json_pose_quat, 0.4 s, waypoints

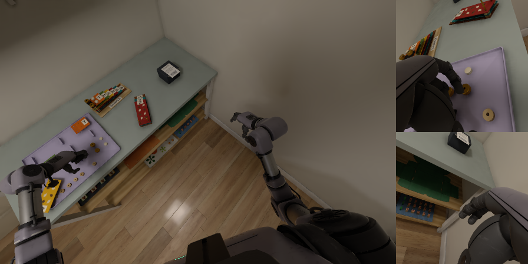R 410 -300 146, 0 0 -100, 99 15 0, 88, tips 15 -4 125, 25 98 125, 5 99 125, -11 40 66, -27 37 59. L 492 537 76, 0 0 -100, -86 52 0, 34, tips 15 -10 118, 23 -74 110, 5 -44 74, -11 -40 66, -27 -38 59. Base. Head -17 69. Camera 213 -16 784, 34 -11 -93, -29 -96 0
{"right": {"position": [0.410, -0.300, 0.146], "rotation": [0.002, -0.652, -0.759, 0.000], "gripper": 0.088, "thumb": [0.015, -0.004, 0.125], "index": [0.025, 0.098, 0.125], "middle": [0.005, 0.099, 0.125], "ring": [-0.011, 0.040, 0.066], "little": [-0.027, 0.037, 0.059]}, "left": {"position": [0.492, 0.537, 0.076], "rotation": [0.000, -0.491, 0.871, 0.002], "gripper": 0.034, "thumb": [0.015, -0.010, 0.118], "index": [0.023, -0.074, 0.110], "middle": [0.005, -0.044, 0.074], "ring": [-0.011, -0.040, 0.066], "little": [-0.027, -0.038, 0.059]}, "base": [0.000, 0.000, 0.000], "head": [-0.299, 1.201]}

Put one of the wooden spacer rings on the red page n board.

{"right": {"rotation": [0.001, -0.652, -0.759, 0.001], "index": [0.026, 0.098, 0.125]}, "left": {"position": [0.434, 0.625, 0.053], "rotation": [0.000, -0.541, 0.841, 0.001], "gripper": 0.018, "thumb": [0.015, -0.023, 0.108], "index": [0.023, -0.068, 0.110], "ring": [-0.011, -0.040, 0.065], "little": [-0.027, -0.038, 0.060]}, "head": [-0.296, 1.201]}
